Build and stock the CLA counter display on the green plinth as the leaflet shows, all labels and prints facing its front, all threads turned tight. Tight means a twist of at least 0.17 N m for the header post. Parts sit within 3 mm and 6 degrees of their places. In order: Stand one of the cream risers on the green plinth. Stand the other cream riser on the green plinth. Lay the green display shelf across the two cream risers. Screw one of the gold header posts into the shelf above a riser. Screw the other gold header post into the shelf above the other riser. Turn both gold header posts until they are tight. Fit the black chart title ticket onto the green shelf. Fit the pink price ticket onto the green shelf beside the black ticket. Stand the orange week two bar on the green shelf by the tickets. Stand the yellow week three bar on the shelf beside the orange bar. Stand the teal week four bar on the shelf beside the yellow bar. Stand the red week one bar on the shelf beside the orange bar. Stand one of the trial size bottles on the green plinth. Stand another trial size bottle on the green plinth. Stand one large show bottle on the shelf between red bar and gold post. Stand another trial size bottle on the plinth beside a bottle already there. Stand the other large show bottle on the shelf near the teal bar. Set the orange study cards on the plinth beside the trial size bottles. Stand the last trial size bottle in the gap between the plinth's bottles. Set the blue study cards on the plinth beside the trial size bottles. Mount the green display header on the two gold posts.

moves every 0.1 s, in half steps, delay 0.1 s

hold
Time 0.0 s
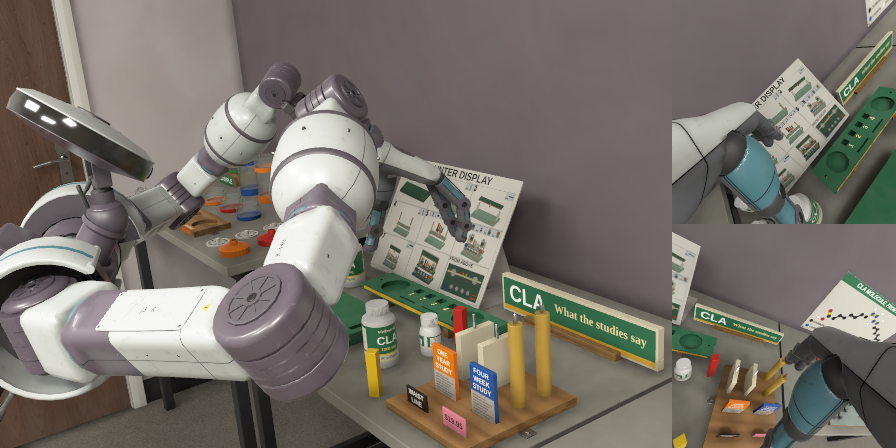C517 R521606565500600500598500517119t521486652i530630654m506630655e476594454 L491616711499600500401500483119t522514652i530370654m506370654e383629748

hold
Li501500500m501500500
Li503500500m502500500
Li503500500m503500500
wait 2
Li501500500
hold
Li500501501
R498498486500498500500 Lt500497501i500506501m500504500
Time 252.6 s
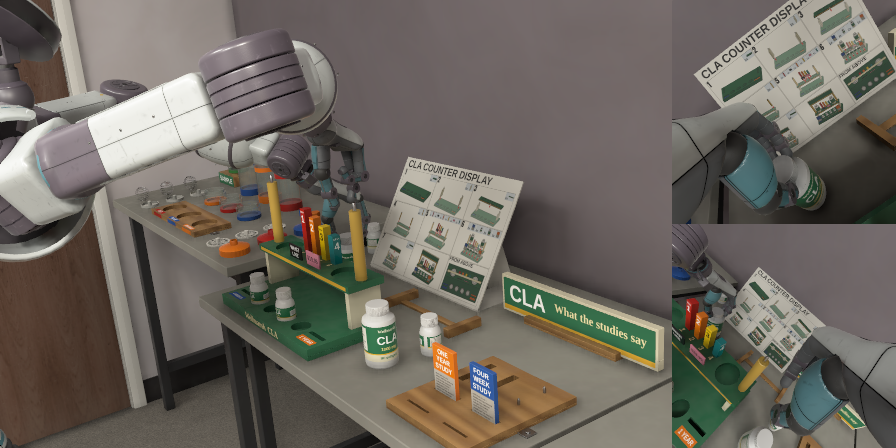C517 R493604631501600500569499573015t522534653i523583655m509554593e473533496 L489654728500600500410500456036t522470653i534415654m509413654e359565752

L492400499500504500500t502476493i498512497m499512496e479450505
L488388497500506500500t502473492i498513496m499514495e475442505
L484388496500508502500t502472492i498514496e473446505
L479388493500512502500e465448506
L475390493500516500500e463454505
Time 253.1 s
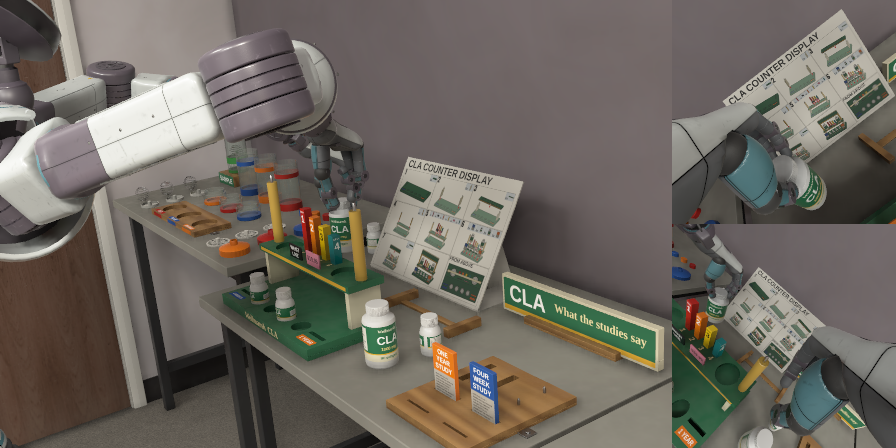C517 R493604630501600500569499573015t522534653i523583655m509554593e473533496 L486630727500600500408500460035t522469653i533415654m508413654e352552753

L467388490500520500500e455458506
L459394489500522502500e453462506
L449400486500528502500e445466507
L441408485498532502500e440478509
L436424482498536500500e430488511
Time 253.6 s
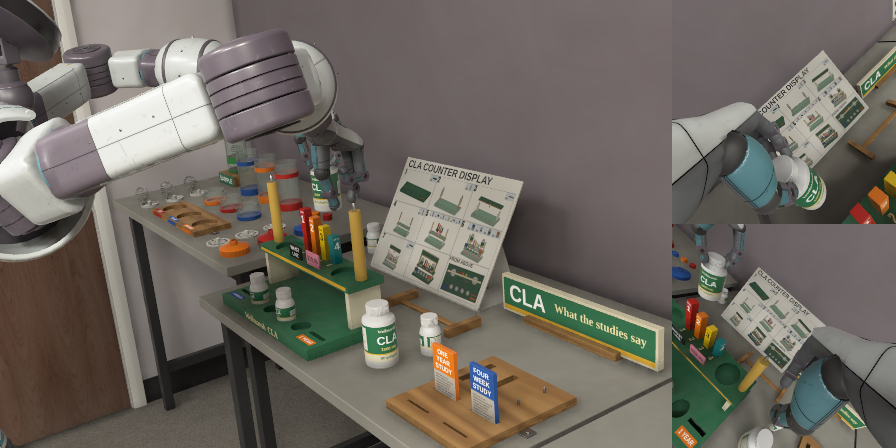C517 R493604630501600500569499573015t522534653i523583655m509554593e473533496 L476603725500600500402500480035t522469653i533415654m508413654e339543755

L432452481498538502500e438500510
L432488481500538502500e440514511
L436522482498538502500e444528511
L445564485498532502500e450542512
L457592489498524502500e465546510
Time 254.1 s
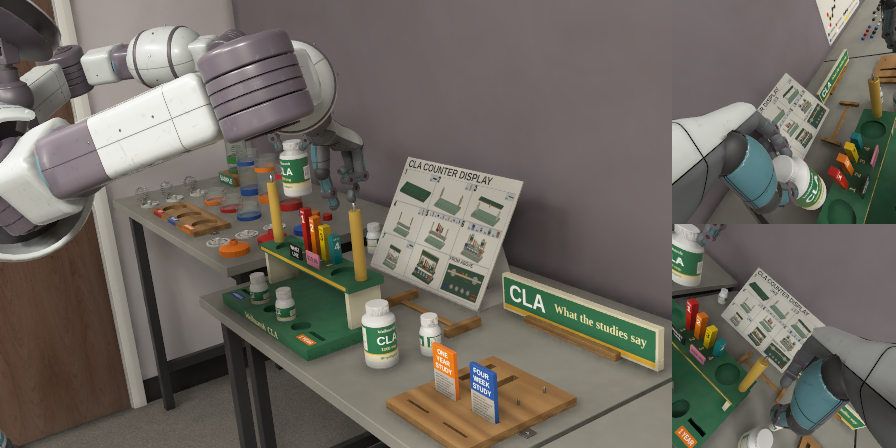C517 R493604630501600500569499573015t522534653i523583655m509554593e473533496 L459598720500600500401500512035t521469653i533415654m508413654e324547758

L471606492498516502500e479546507
L484604496498510502500e487540506
L492584497e496528503
L496564498500502500500
L498532498
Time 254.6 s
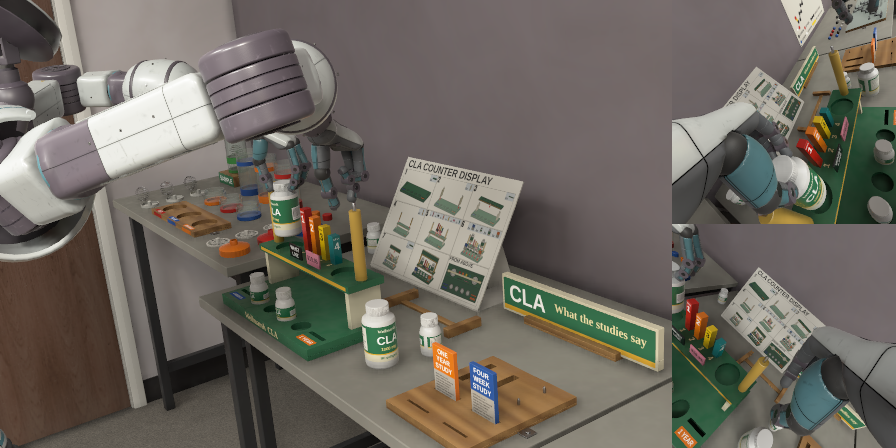C517 R493604630501600500569499573015t522534653i523583655m509554593e473533496 L454622718500600499403500522035t521469653i533415654m508413654e321556760

L500512500
hold
hold
L498502500
L498506500500500498500
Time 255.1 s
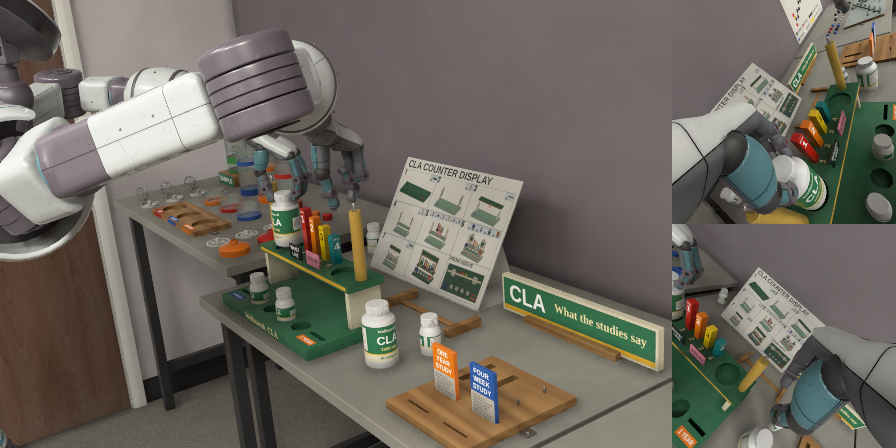C517 R493604630501600500569499573015t522534653i523583655m509554593e473533496 L454625718500600499403500523035t521469653i533415654m508413654e321557760

L498508500
L500508498
L500508500
L500510500
L500506500
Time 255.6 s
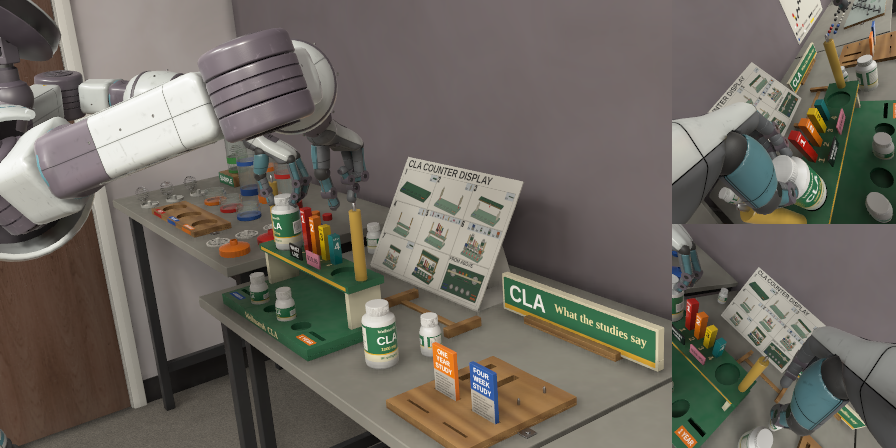C517 R493604630501600500569499573015t522534653i523583655m509554593e473533496 L454627718501600499403501523035t521469653i533415654m508413654e320558760

L500502500
hold
hold
L500506500
L502510498
L502510498
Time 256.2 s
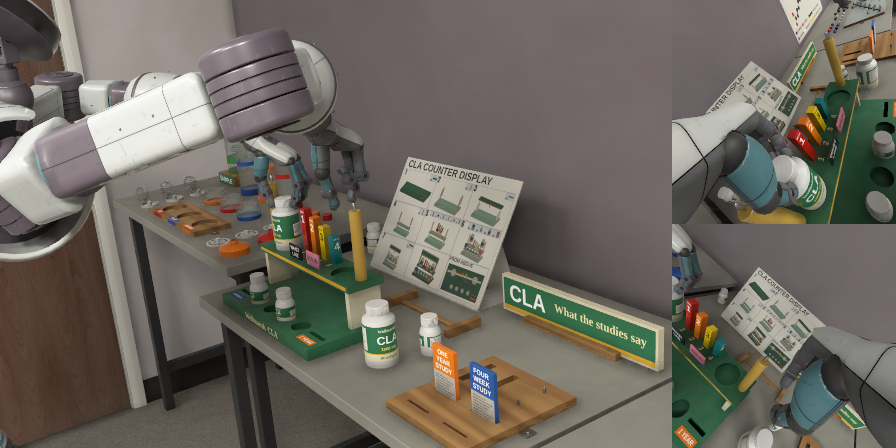C517 R493604630501600500569499573015t522534653i523583655m509554593e473533496 L454629718501600500403501523035t521469653i533415654m508413654e321559760

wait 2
L500502500t501479495i499510498m500511497
Lt500493499i500503499m500504499
Lt500501500i500499500m500499500
hold
L500500500i500499500m500499500
Lt500501500
L500496502t500502500i500497500m500497500
L500492502t500506500i499494500m500495500
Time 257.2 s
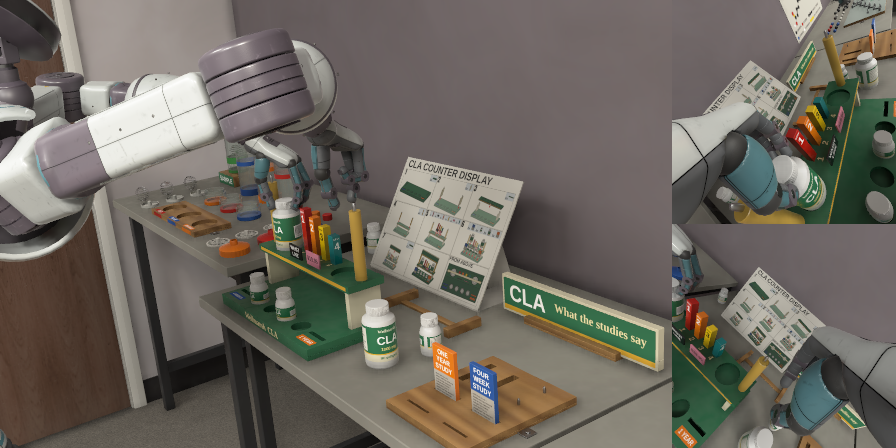C517 R493604630501600500569499573015t522534653i523583655m509554593e473533496 L454629718501600500403501523041t521472653i534412654m508410655e321559760

L500472500t500505500i500495500
L500450500t500503500m500499500e500480498
L505420507500496500500e496466498
L512406516500492500500m501501500e507460495
L533416540500480500500
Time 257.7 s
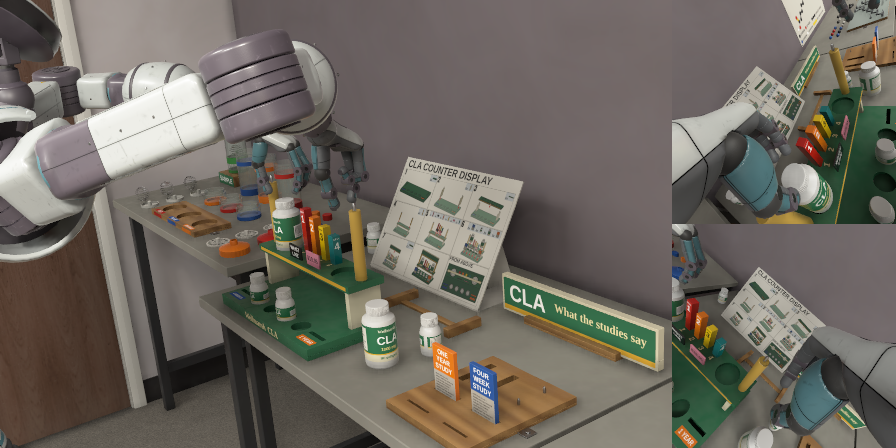C517 R493604630501600500569499573015t522534653i523583655m509554593e473533496 L455614720501600499402501520049t521477653i534407654m509407655e320553759

L550450565500470502500
L565490581500462502500
L568520585500460500500e551492494
L568546585502458500500
L566554583502460498500
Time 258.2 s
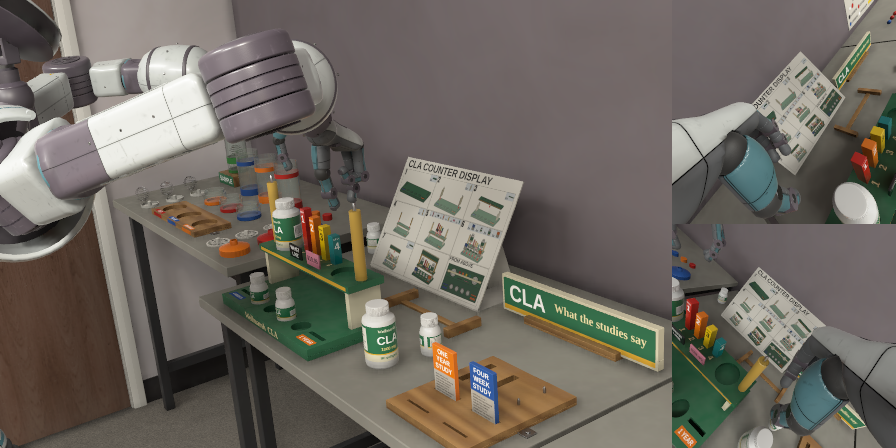C517 R493604631501600500569499573015t522534653i523583655m509554593e473533496 L470612739499600499401499489049t521477653i534407654m509407655e332550758

L565562581502462498500
L561568580502462498500e564518490
L561572578502462498500e568516486
L559576574504464499500
L558582572504464499500
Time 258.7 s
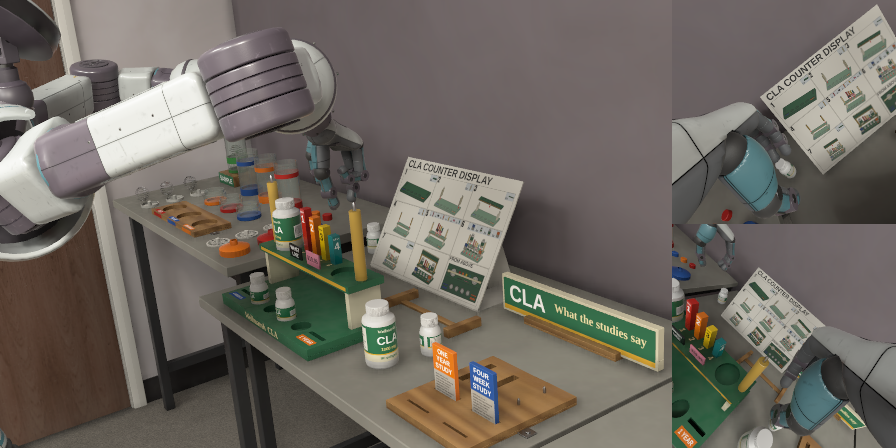C517 R493604630501600500569499573015t522534653i523583655m509554593e473532496 L486629759500600498410499457049t521477653i534407654m509407655e348555755

L556582571502466498500
L556582571502466498500e576540475
L554586569502466500500e583540468
L552588565504468500500e585546462
L549584559504472499500e579554462
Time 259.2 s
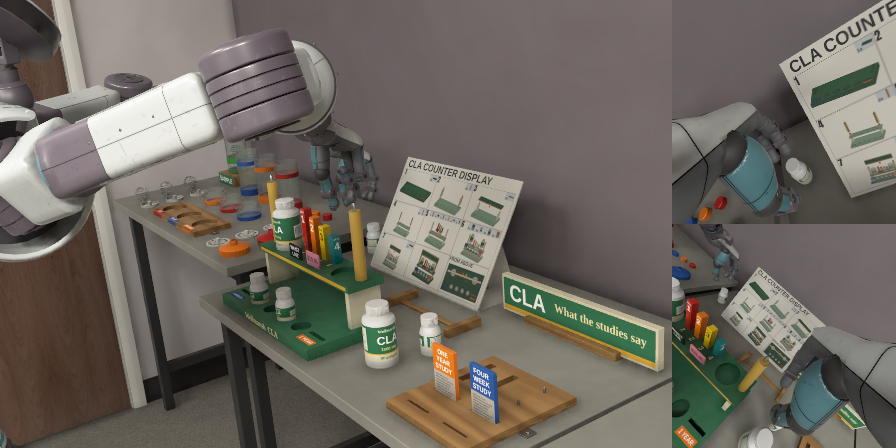C517 R493604630502600500569499573015t522534653i523583655m509554593e473533496 L500649776499600498426498432049t521477653i534407654m509407655e369566748

L537576545504478499500e565548464
L522562531504484499500
L512532518
hold
hold
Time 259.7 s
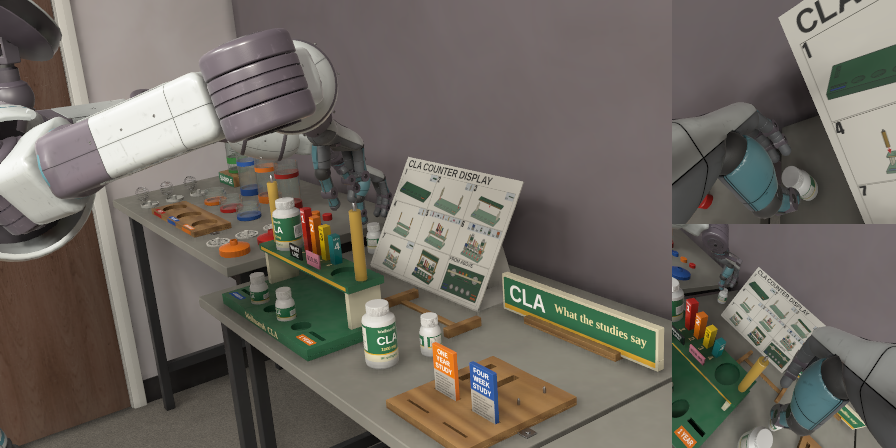C517 R493604630501600500569499573015t522534653i523583655m509554593e473533496 L506662783500600499435499424049t521477653i534407654m509407655e379574741

hold
hold
hold
hold
L500502500
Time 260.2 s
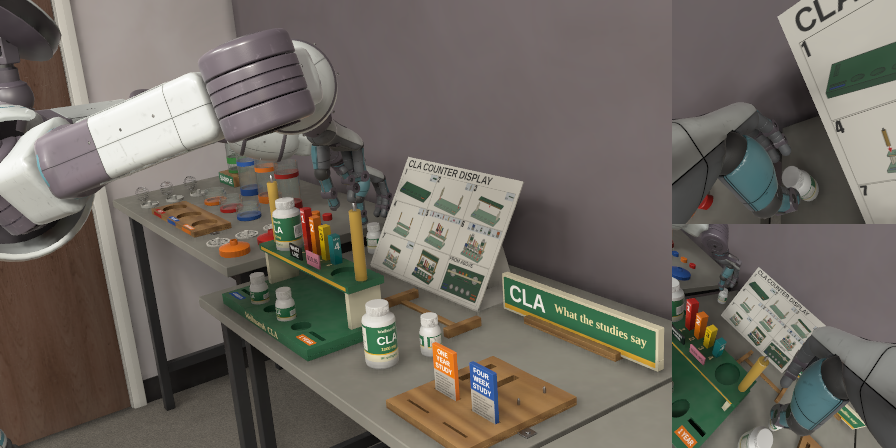C517 R493604630501600500569499573015t522534653i523583655m509554593e473533496 L506662783500600500435500424049t521477653i534407654m509407655e379574742

L500502500
hold
hold
L502518500500498500500t500498500i500501500m500502500
L502534500m500501500
L500542500t501492499i499504500m500504499
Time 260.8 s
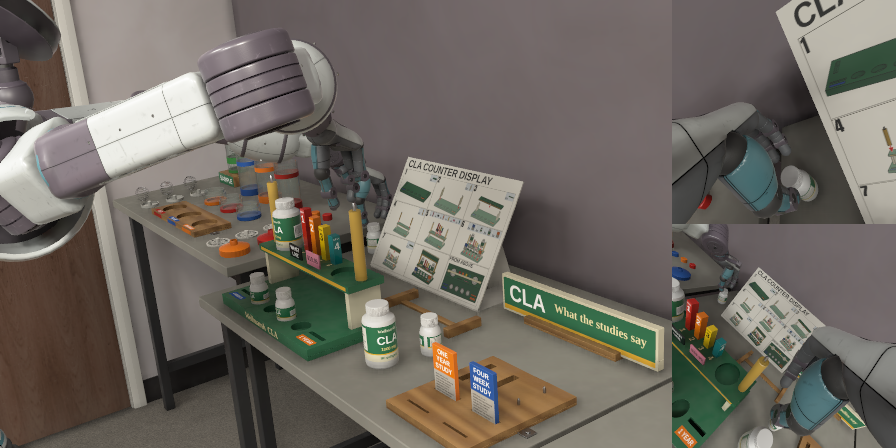C517 R493604630501600500569499573015t522534653i523583655m509554593e473533496 L506666783500600500435500424047t521476653i534408654m509409655e380577741

L502530502500498500500t500499500i500502500m500501500
L500518500t500495500i500502500m500503500
Lt499502500i501500500m500499500
hold
Lt500503500i500499500
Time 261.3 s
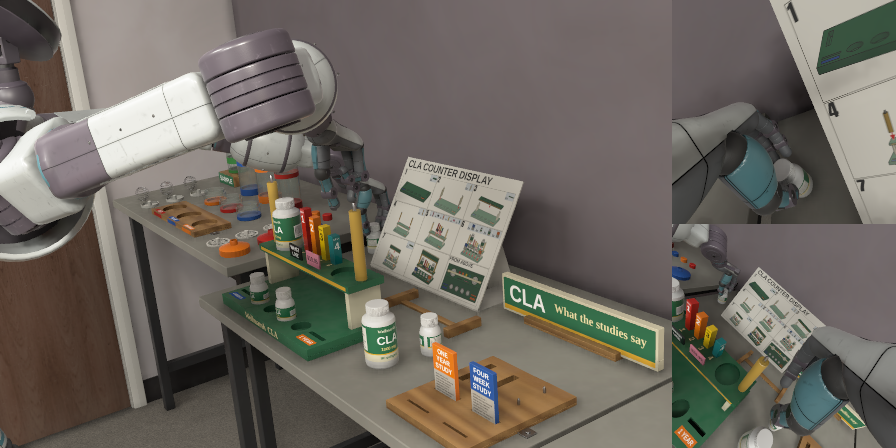C517 R493604630501600500569499573015t522534653i523583655m509554593e473533496 L506670783500600500436500423042t521473653i534410654m509410654e381579740

hold
hold
hold
L500498500
hold
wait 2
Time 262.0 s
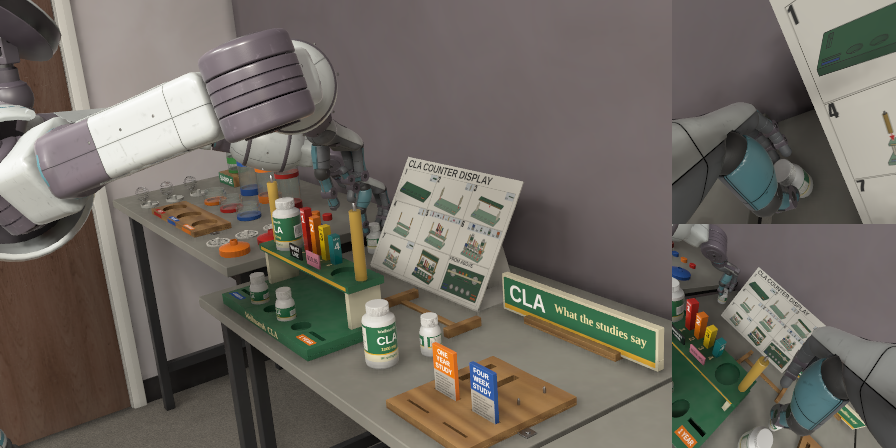C517 R493604630501600500569499573015t522534653i523583655m509554593e473533496 L506670783500600500436500423043t522473653i534410654m509410654e381579740

Lt500499500i500501500m500501500
Lt500496500i500505500m500504500
hold
Lt500496500i500505500m500504500
Lt500497500i500505500m500504500
Lt500497500i500505500m500504500
Lt500497500i500505500m500504500
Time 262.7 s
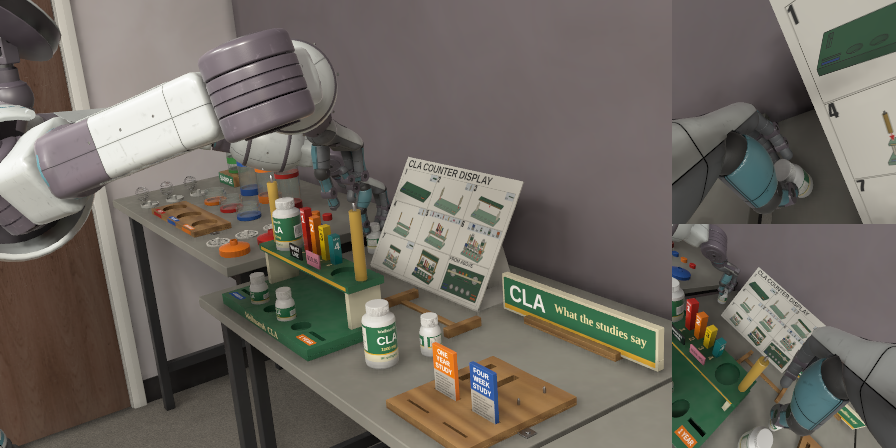C517 R493604630501600500569499573015t522534653i523583655m509554593e473533496 L506670783500600500436500423031t522468653i534418655m509416654e381579740

Lt500497500i500505500m500504500
Lt499497500i500505500m500504500
Lt499500500i500501500m499500500
Lt500494499i499502499m500502499
Lt502487497i499505498m500504498
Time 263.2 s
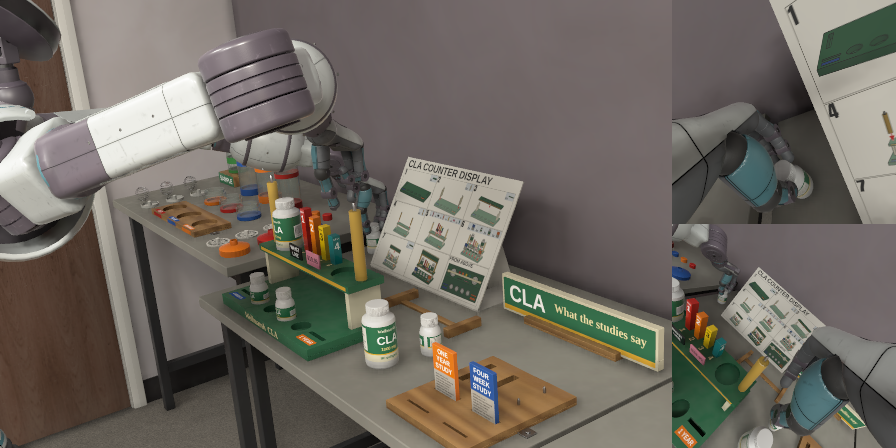C517 R493604630501600500569499573015t522534653i523583655m509554593e473533496 L506669783500600500436500423026t521467653i534421655m509419654e381579740

L500496500t502483496i499507498m500507498
L500474500t502485496
L500444498500502500500t502485496i499509497m499508497e491466511
L497414494500504500500e482448516
L494396485500508500500e471440521
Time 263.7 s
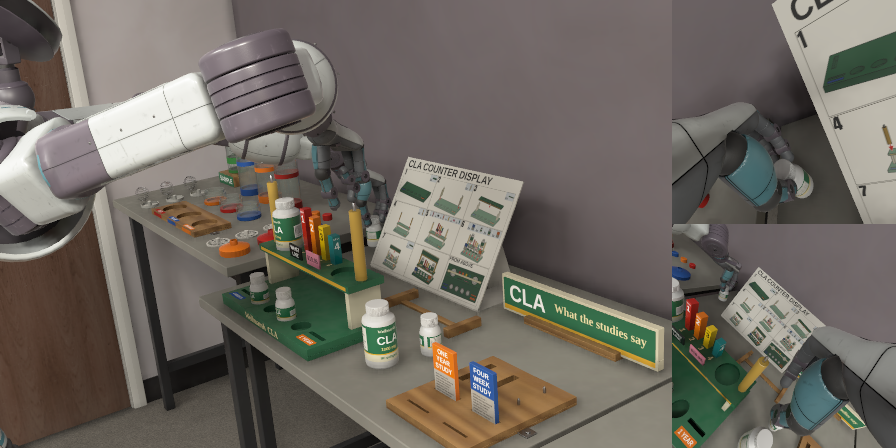C517 R493604630501600500569499573015t522534653i523583655m509554593e473533496 L506660783500600500435500424024t521465653i534422654m509420654e379573742

L489386474500516500500t502485496i498508498e461440525
L485390462498524502500e455442525
L482394451498530502500e451446524
L479398441498536500500e447450524
L475410428498542502500
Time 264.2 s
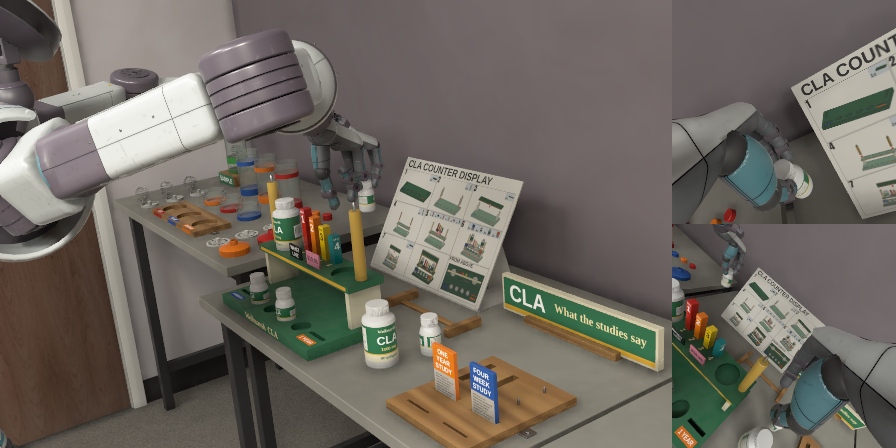C517 R493604630501600500569499573015t522534653i523583655m509554593e473533496 L502633772500600501420500440024t522465653i534422655m509420654e367559748

L473414422498548502500
L471424412498552502500
L467432407498556500500e452480516
L466440403498558500500e460484513
L466446399498562502500e467492510
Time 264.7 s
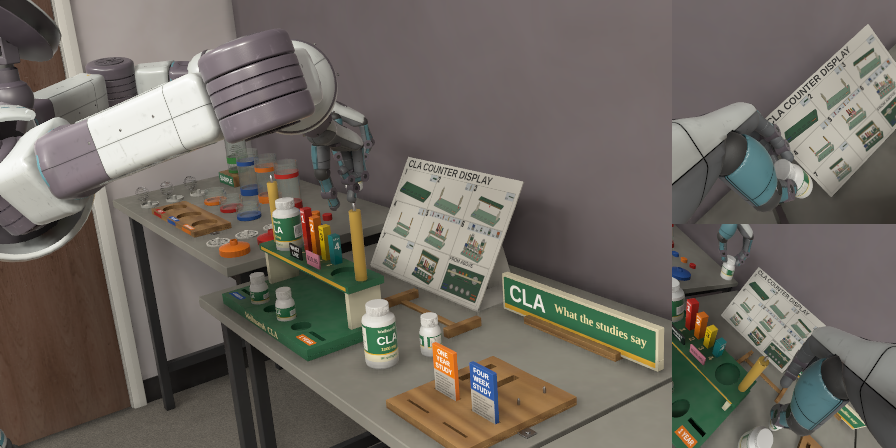C517 R493604630501600500569499573015t522534653i523583655m509554593e473533496 L494613750501600501402501481024t522465653i534422655m508420654e354552753

L463458395496564501500e475504509
L463464391496566501500
L463472391496566501500
L463482389498568504500
L461490388498568502500e514516498
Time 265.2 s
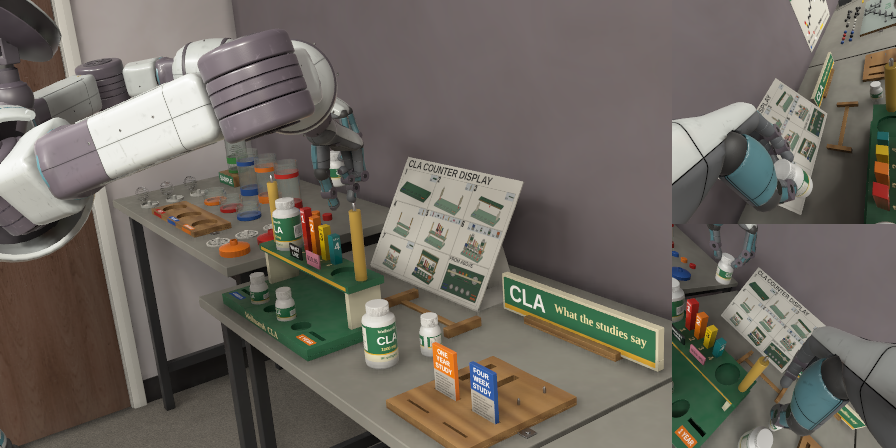C517 R493604630501600500569499573015t522534653i523583655m509554593e473533496 L485605723500600501407500538024t522465653i534422655m508420654e350555754

L462496386498568502500e523516495
L462506386498568502500e527522493
L462514384498568504500e540528489
L463524389498568504500e542530487
L463532389498566504500e548530484
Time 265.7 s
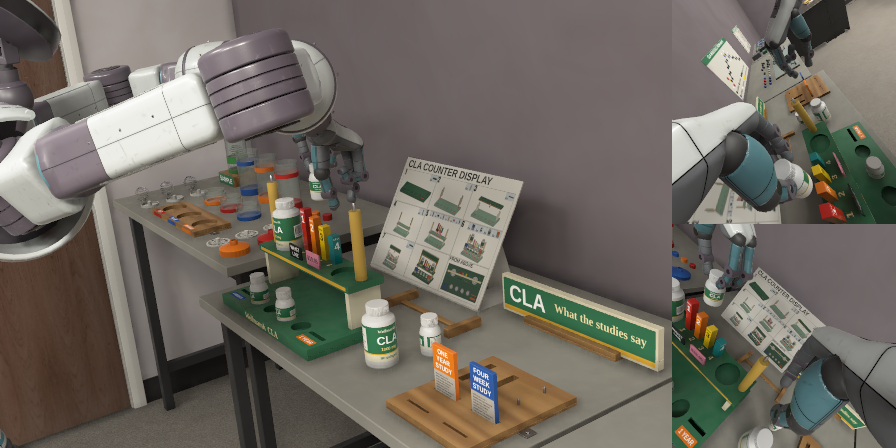C517 R493604630501600500569499573015t522534653i523583655m509554593e473533496 L475606694501600501444500583024t522465653i534422655m508420654e357559752

L465544395498564504500e553534480
L466552397498562502500e557538477
L468564403498558502500e558542475
L469576409500554502500e556546473
L474586420500546502500e552548472
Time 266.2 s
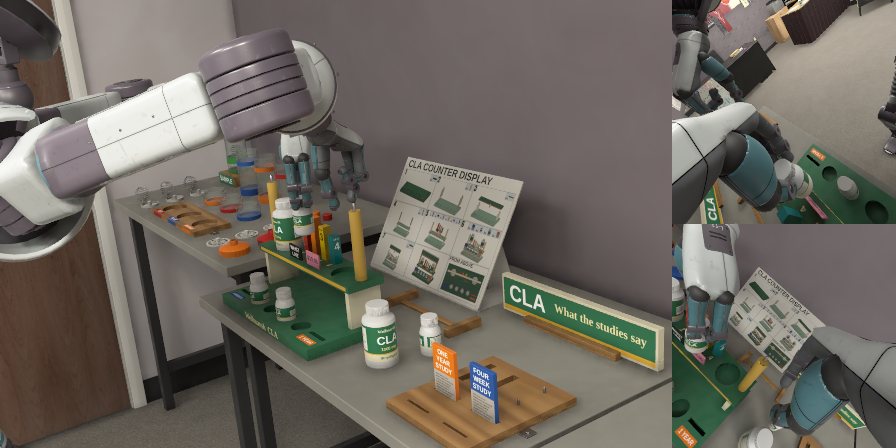C517 R493604630501600500569499573015t522534653i523583655m509554593e473533496 L466620669500600500494500600024t522465653i534422655m508420654e370569747

L478594431500540502500e546550473
L482606447500532502500e539554475
L487608460498524502500e529556477
L491610475498516502500e516556482
L494606485500510500500e510556485
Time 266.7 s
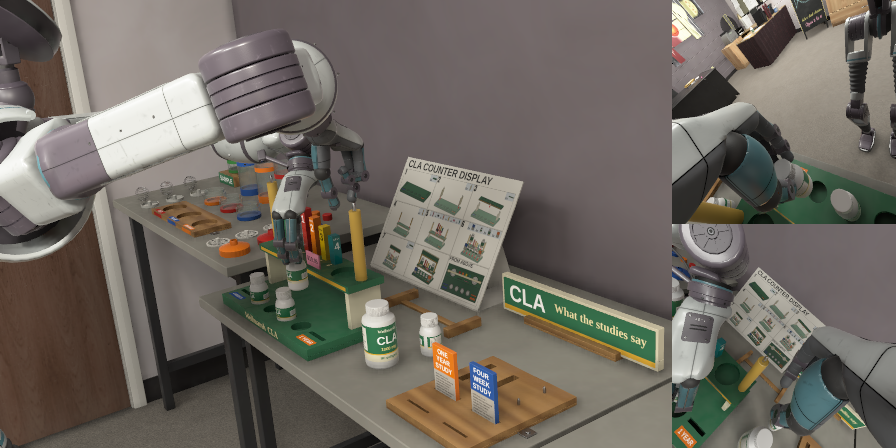C517 R493604630501600500569499573015t522534653i523583655m509554593e473533496 L462647656499600500520501598024t522465653i534422655m508420654e379583741

L497586494e503544490
L498562498e501530494
L500530500
hold
L500500500
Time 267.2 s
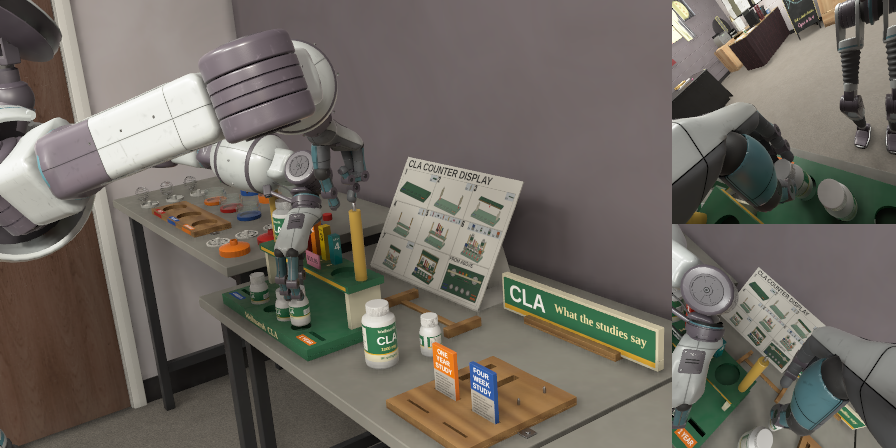C517 R493604630501600500569499573015t522534653i523583655m509554593e473533496 L461660655499600500522500598024t522465653i534422655m508420654e379589739

hold
hold
L500504500
L500506500500498502500
L500508500
L500508500t501485496i499509497m500507498
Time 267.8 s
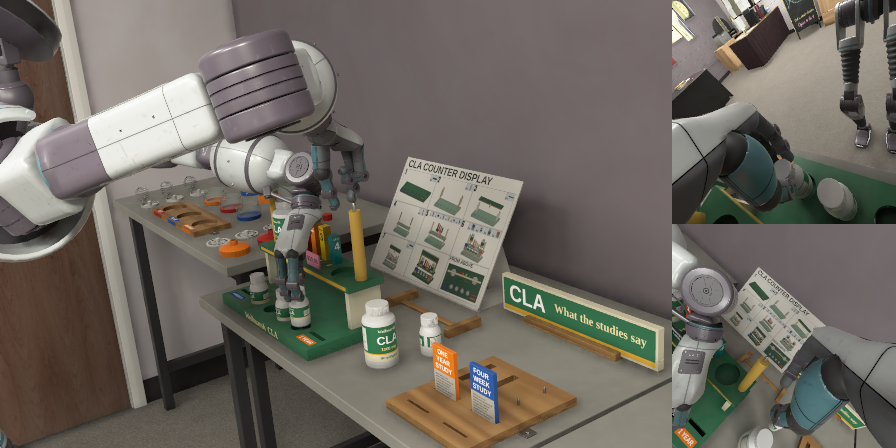C517 R493604630501600500569499573015t522534653i523583655m509554593e473533496 L461661655499600500521500598024t522465653i534422655m508420654e379590739

L500512500
L500512500
hold
hold
hold
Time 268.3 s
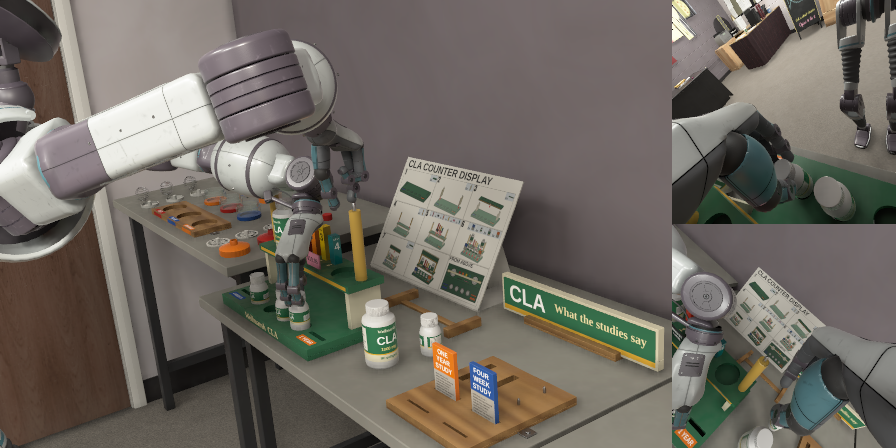C517 R493604630501600500569499573015t522534653i523583655m509554593e473533496 L461664655498600500521500598024t521465653i534422654m509420654e379591739

hold
L500512500
L500522500
L500518500
hold
L500502500
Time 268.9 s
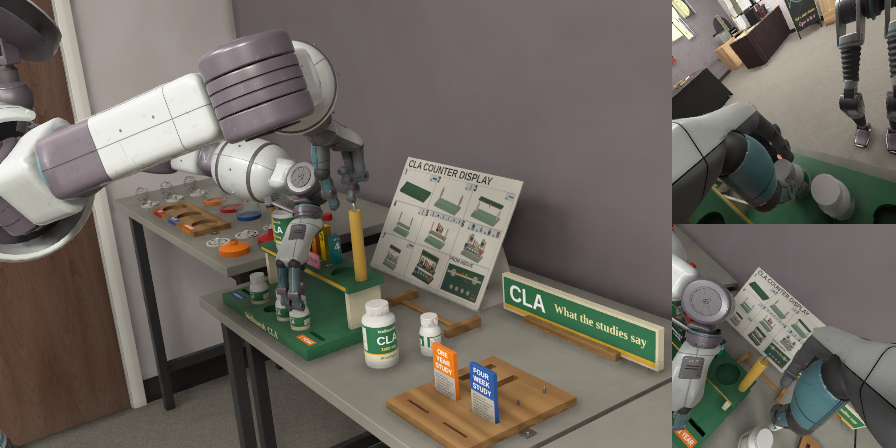C517 R493604630501600500569499573015t522534653i523583655m509554593e473533496 L461666656499600500521500598024t521465653i534422654m509420654e379593738

L500502500
R500500496 Lt501488497i499506498m500505498
R507500479500498500500e493520475 L500504500t500496499i500502499m500502499
R514498455e484542448 Lt500501500i500499500m500499500
R519498426
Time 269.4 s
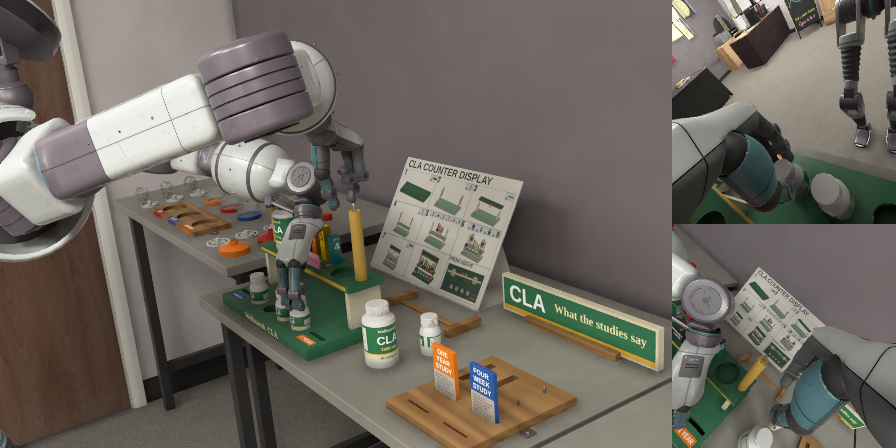C517 R494604628501600500568499573015t522534653i523583655m509554593e471537491 L461666656499600500521500598025t521466653i534422654m509420654e379593738

R524498408500498500500 L502500498t500501500i500499500m500499500
R525496398 Li500499500m500499500
R527496397500496502500 L500496500t500503500i500497500m500497500
R527498397 Lt500507500i500491500m500492500
R527498397 L500492500t500510500i500488500m500490500
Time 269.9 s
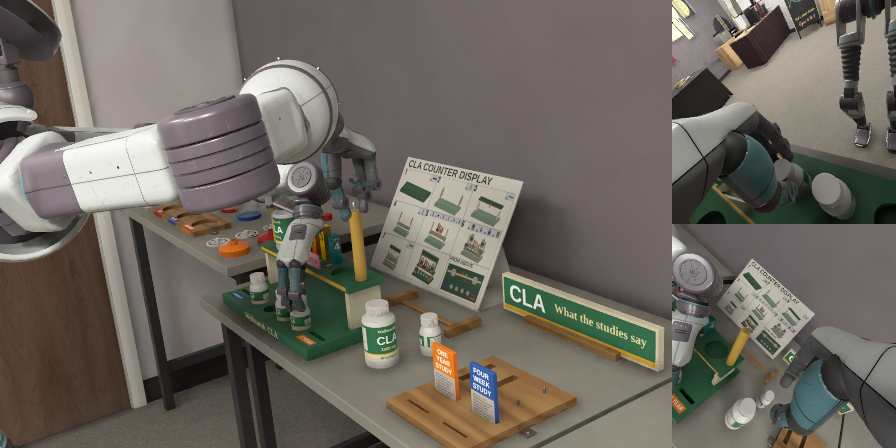C517 R500604604501600501566499575015t522534653i523583655m509554593e457552468 L461666655499600500521500598031t521469653i534419654m509416654e379593738

R527498395498498500500 L500474500t500511500i499487500m500489500
R527496395498496500500 L500452500500498500500t500507500e499472508
R525498394 L505430495500486500500e495460511
R525500396500498500500 L514416488500470500500e490454515
R527500397500498500500 L525420479498446500500e484452518
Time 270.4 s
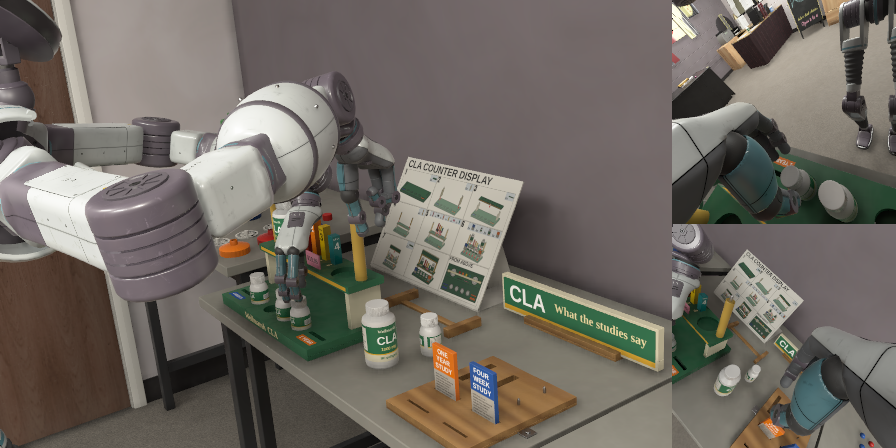C517 R506603576501600501565499576015t522534653i523583655m509554593e440567452 L462655655499600500515500599056t521480653i533404654m509404654e378586741

R527500399 L532436470498426500500e479452520
R526500404498498502500 L536454468498420500500e484452516
R523500414498496502500 L534466468498422498500e491448511
R522502422 L532478472498426498500e497448506
R519500432 L530482471498432498500
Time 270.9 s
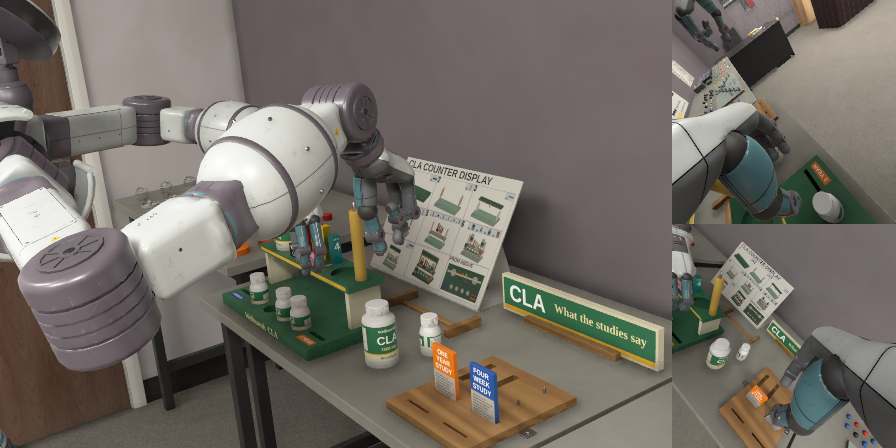C517 R512603552500600501562499578015t522534653i523583655m509554593e427578444 L470642647498600499453500588057t521481653i533404654m509404654e376572744

R516504437 L528486473498436498500e513472494
R515506445498498500500 L528488473500436498500e520486488
R511506457 L530492473500434498500
R510506467 L532490472502434498500
R507508477 L532494470502430498500
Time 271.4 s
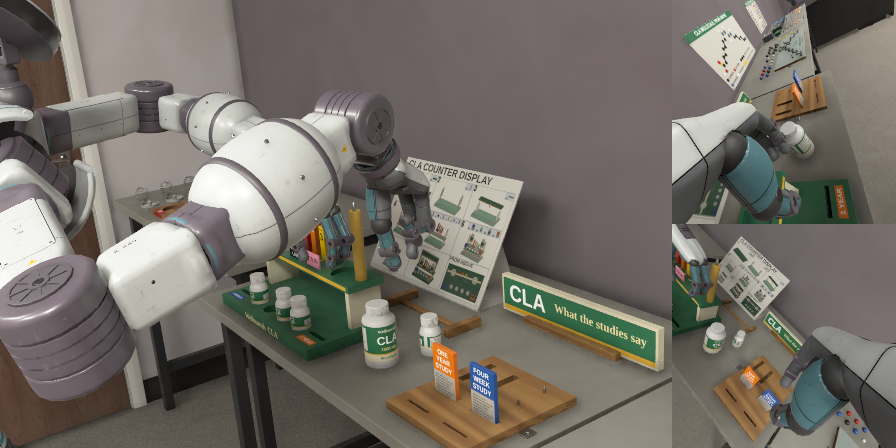C517 R515604538501600501561499579015t522534653i523583655m509554593e421582442 L478638641498600498412499548057t521481653i533404654m509404654e382568740

L536494468502422496500
L539498465502414496500e581512435
L543502461502408498500e597508415
R500500500 L545504459502404498500e605510398
L543508459504404500500e605518386
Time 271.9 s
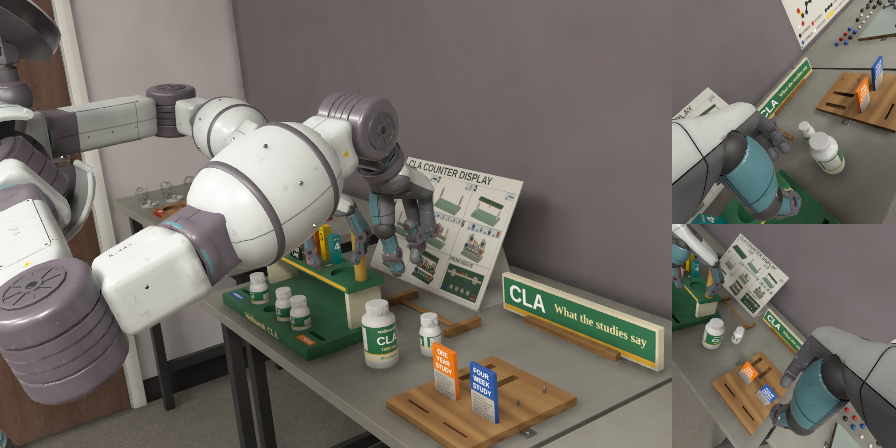C517 R516605536500600500562500579015t522534653i523583655m509554593e420582442 L487637632499600497403499477057t521481653i533404654m509404654e402571723

L543510459504404500500e600522375
L543516459504404500500e593530366
L541526459506406501500e586512362
L541534461506410503500e574508362
L536540466504422500500e555508380
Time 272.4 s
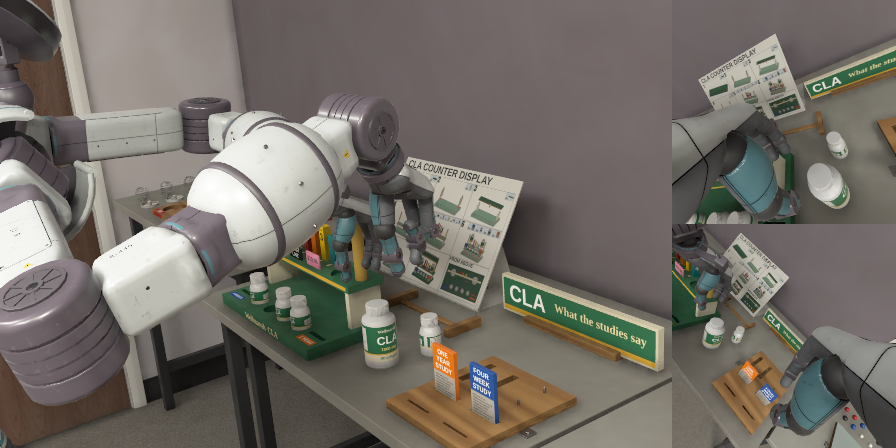C517 R516605536500600500562500579015t522534653i523583655m509554593e421582442 L499642621500600498459498409057t521481653i533404654m509404654e424576691

L523548475504444500500e535524412
L512542487504466500500e519528444
L504526497e507520473
Le501504492
L500500500500500500500
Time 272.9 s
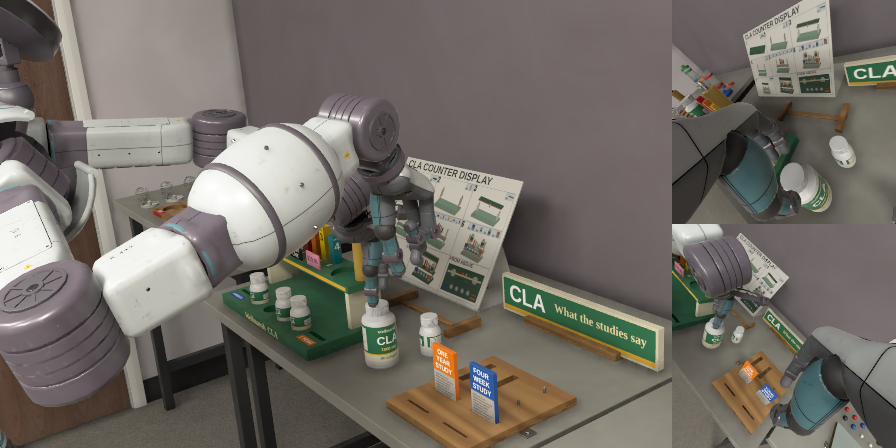C517 R516605536500600500562500579015t522534653i523583655m509554593e420582442 L503650618500600500486500401057t521481653i533404654m509404654e428580679

L498502498
hold
hold
R500500498
L500500498
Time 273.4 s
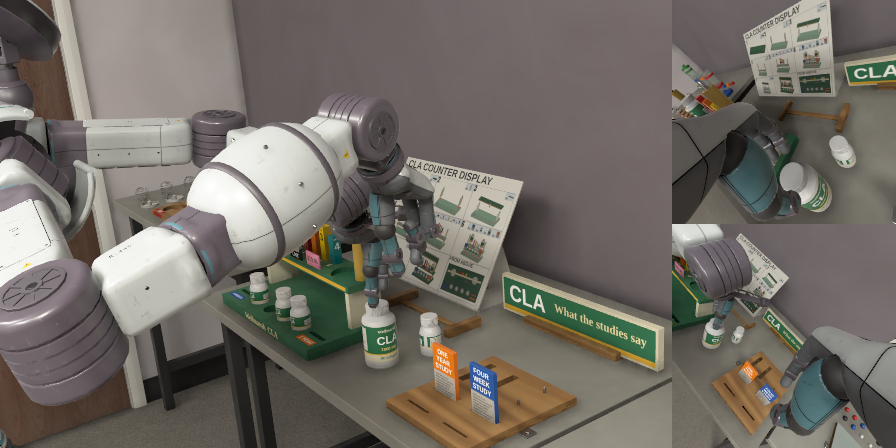C517 R516605536500600500562500579015t522534653i523583655m509554593e420582442 L502650618499600500486500401057t521481653i533404654m509404654e428581678

hold
hold
R502500500
L500502502
L500516502
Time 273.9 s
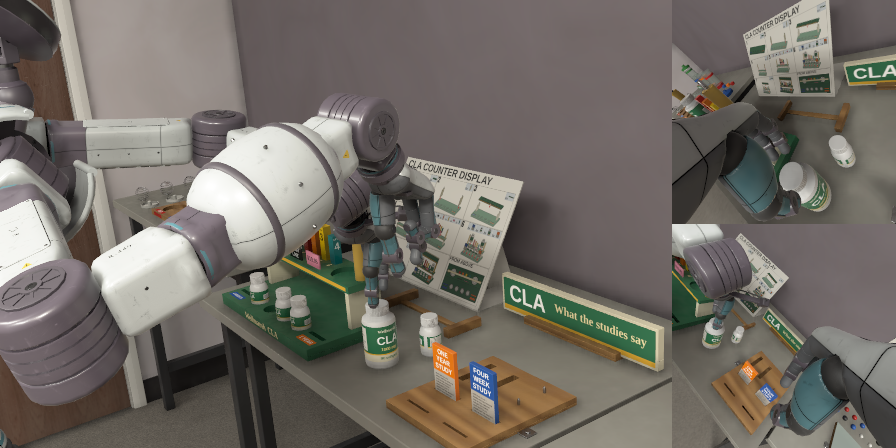C517 R516605536500600500562500579015t522534653i523583655m509554593e420582442 L502650617499600500486500401057t521481653i533404654m509404654e428581678

L502532500
L502540500
L500534500
L500522500
L500510500
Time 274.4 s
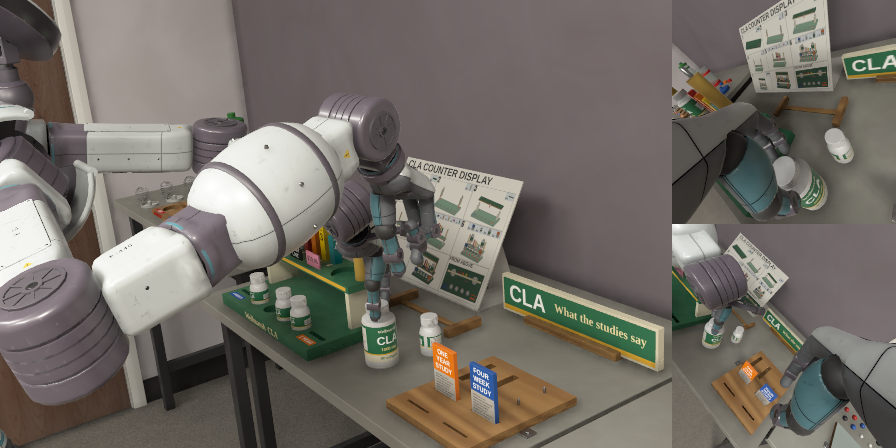C517 R516605536500600500562500579015t522534653i523583655m509554593e420582442 L503658618499600500486500401057t521481653i533404654m509404654e428585677

hold
hold
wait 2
L500498500
L500496502
hold
